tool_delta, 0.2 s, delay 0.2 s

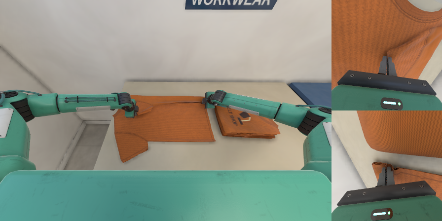R 293 637 566, -9 81 58, -1 58 -82, 2. L -216 630 450, 1 96 30, 4 -30 95, 3. Base. Head 0 53. Camera 657, 0 80 60, 100 0 0

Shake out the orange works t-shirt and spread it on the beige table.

R500498498500500500513 L500501498500500500513 E500500
